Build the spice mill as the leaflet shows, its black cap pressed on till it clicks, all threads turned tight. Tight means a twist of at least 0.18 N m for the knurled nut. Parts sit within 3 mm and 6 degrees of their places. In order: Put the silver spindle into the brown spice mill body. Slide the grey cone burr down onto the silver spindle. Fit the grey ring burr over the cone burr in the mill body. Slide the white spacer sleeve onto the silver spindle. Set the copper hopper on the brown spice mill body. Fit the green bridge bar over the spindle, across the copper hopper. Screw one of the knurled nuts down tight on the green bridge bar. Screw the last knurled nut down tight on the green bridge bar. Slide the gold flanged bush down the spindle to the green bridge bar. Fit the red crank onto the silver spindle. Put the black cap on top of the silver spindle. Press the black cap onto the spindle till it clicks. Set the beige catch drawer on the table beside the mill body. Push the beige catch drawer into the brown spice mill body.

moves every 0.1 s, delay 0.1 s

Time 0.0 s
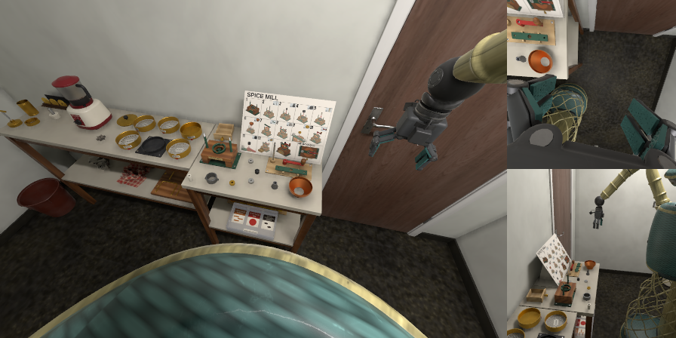C550 R605602351500600500590500456112e590459267

hold
B500500503
B501500512
B501500525
R498500502 B502500537
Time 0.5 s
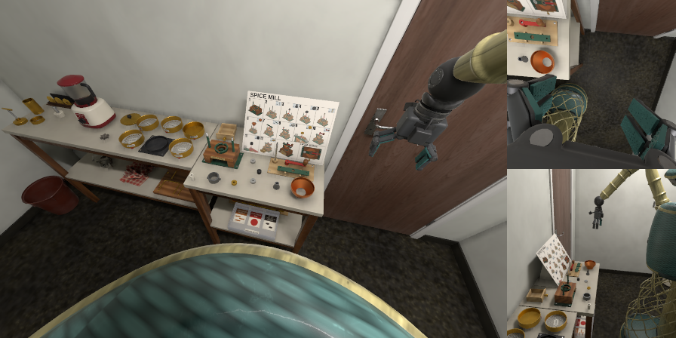C549 R605602351500600500590500456112e591459266

B502500547
B503500556
R499500500 B503500563
R499500501 B503500570
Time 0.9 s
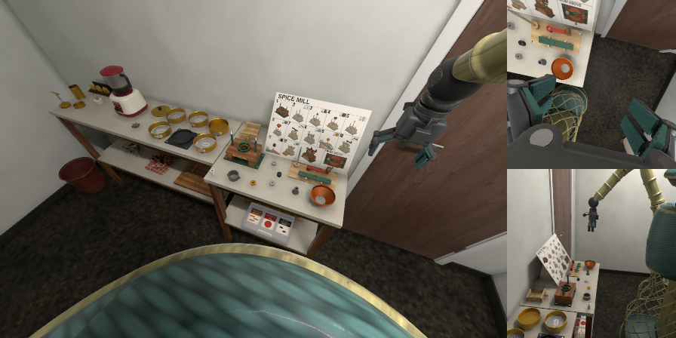C549 R605602351500600500590500456112e591459265

B504500575
B504500577
B504500575
B504500574
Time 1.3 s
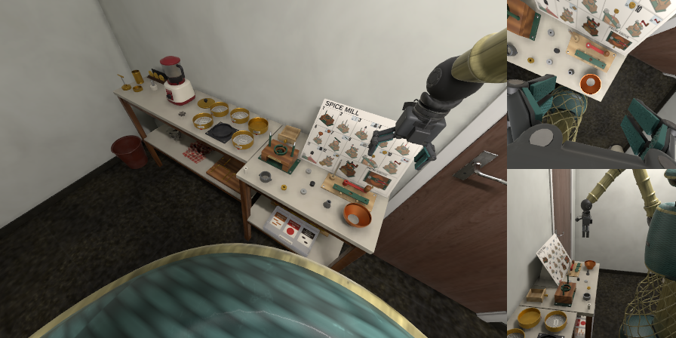C550 R605603352500600499590500456112e591459264

B503500570
B503500564
B503500556
B502500547
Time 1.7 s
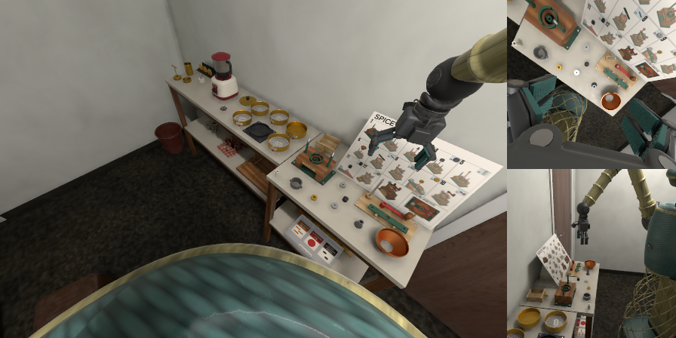C550 R605602352500600499590500456112e591459265

B502500536
R501499498 B502500525
B501500512
R501500498
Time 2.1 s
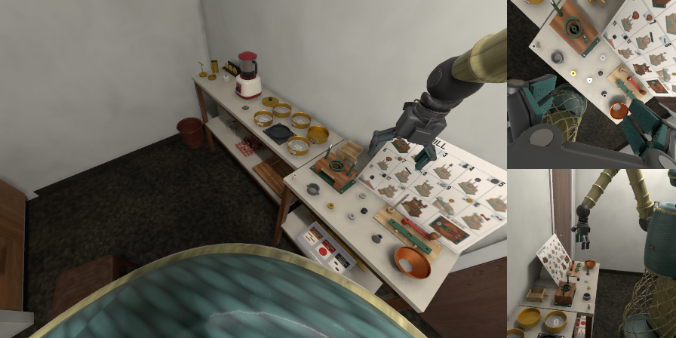C550 R605602351500600499590499456112e590459267

hold
hold
hold
R499499501
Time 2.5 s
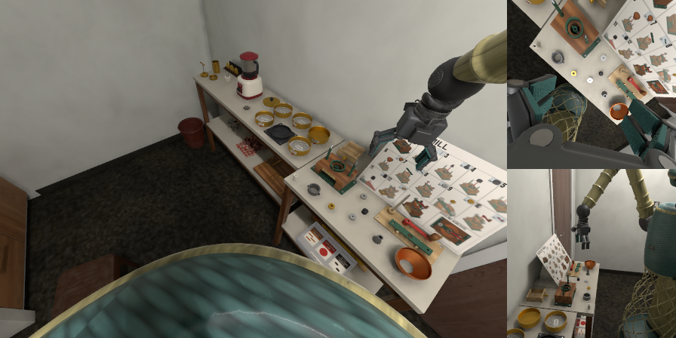C549 R605602351500600500590500456112e590459267

R500495500
R501491499500499500500
R504488499500498500500
R509487500500497500460
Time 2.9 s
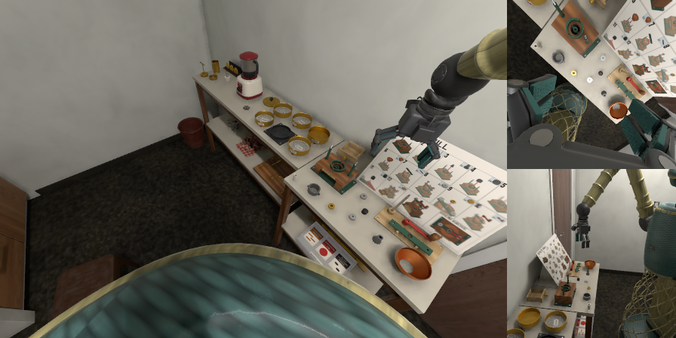C550 R606600351500600500590500457112e590459266

R516496500500495500460
R523508500500494500460
R531519500500491500500
R537526500500487500500
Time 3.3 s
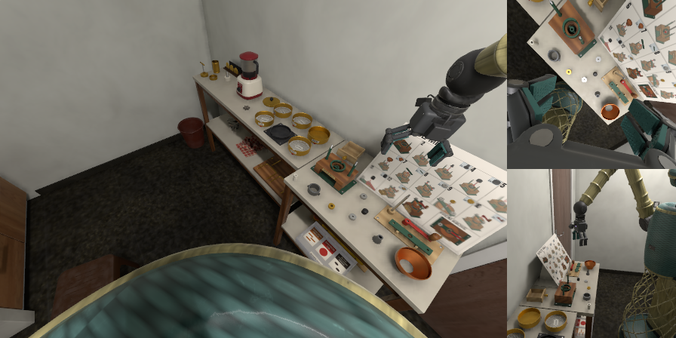C549 R614600351500600500593500464112e596460264

R542530500500485500500
R544532499501484500460
R542532499501484499462
R538531499501484499500
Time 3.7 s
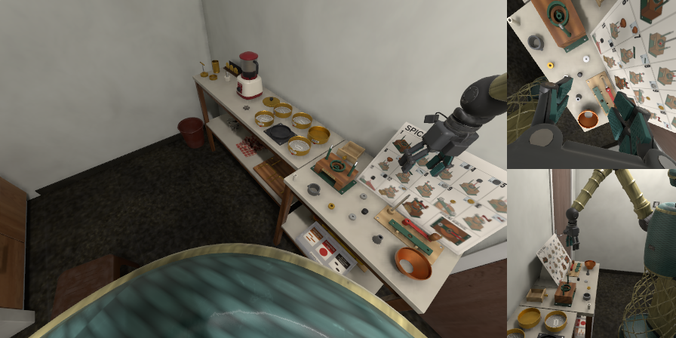C550 R632613351499600500599501487069e614469266

R527534499500486499500
R515538500500489499500
R506536501501492499500e516521514
R501530501501495500500
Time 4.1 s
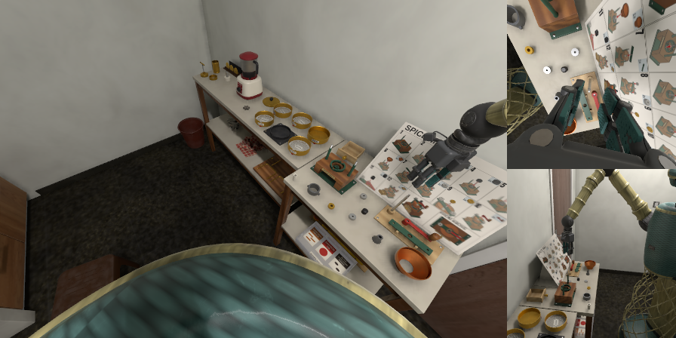C550 R643629350500600499600500507036e626481270

R499520500
R499512499
R498505500500500499500
hold
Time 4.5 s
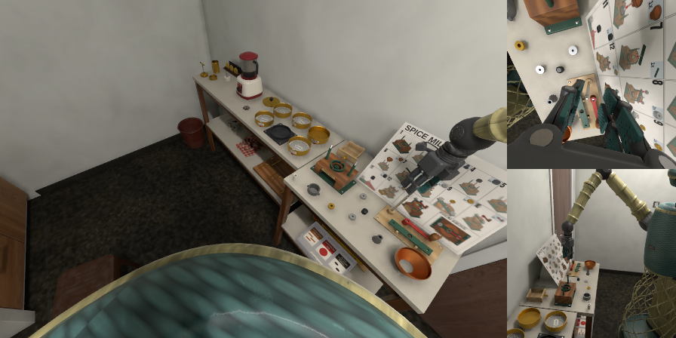C550 R643638350499600500600501510036e630486274

hold
hold
R500500500
R500500500
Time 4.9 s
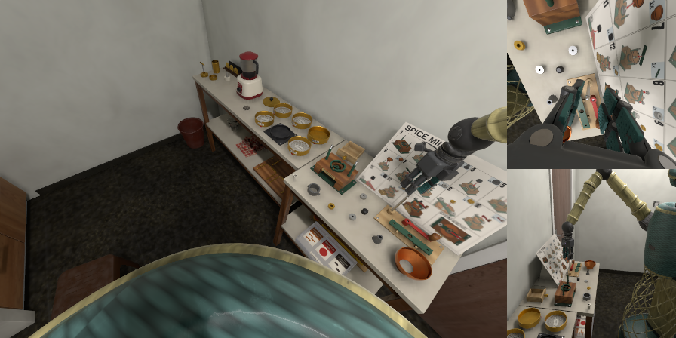C550 R643638351500600500600500510036e630486275

hold
hold
R499499500
hold
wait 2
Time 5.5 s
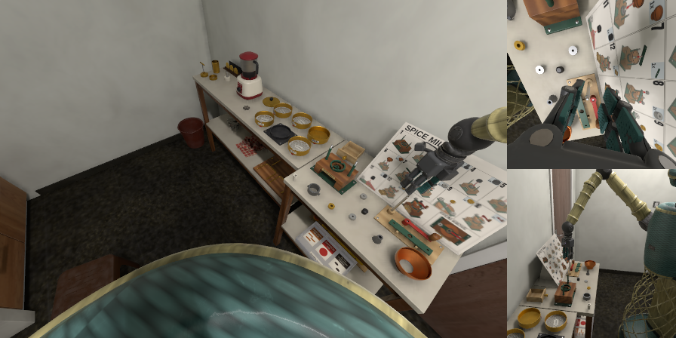C550 R643638351500600500600500510036e630486275

R498503500
R498507500
R497514500
R498519500
R499521500
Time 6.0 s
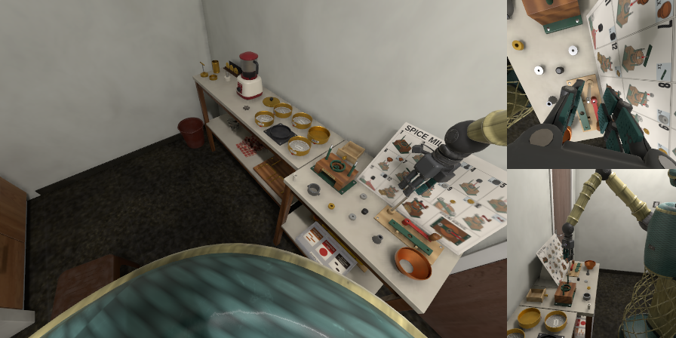C550 R642641351500600500600500510036e630488277

R499521500
R499516500
R499510500
R500503500
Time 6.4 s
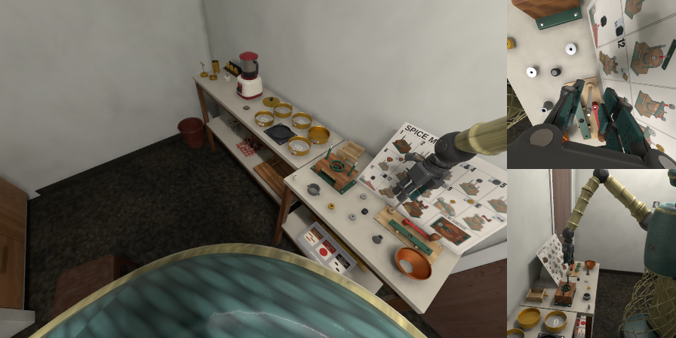C550 R642650350500600500600500510036e630493282

hold
R500500500500501500464
R499500500
hold
